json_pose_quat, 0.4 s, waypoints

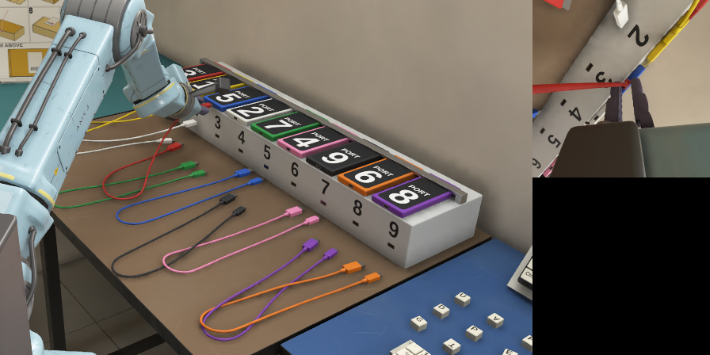R 803 -197 92, 78 -41 -47, 62 47 62, 13. Base. Camera -579 -297 679, 88 -2 -47, 0 -100 6
{"arm": {"position": [0.803, -0.197, 0.092], "rotation": [0.508, 0.508, 0.691, 0.076], "gripper": 0.013}, "base": [0.000, 0.000, 0.000]}

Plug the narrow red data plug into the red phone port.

{"arm": {"position": [0.795, -0.174, 0.100], "rotation": [0.508, 0.507, 0.692, 0.077], "gripper": 0.000}, "base": [0.000, 0.000, 0.001]}
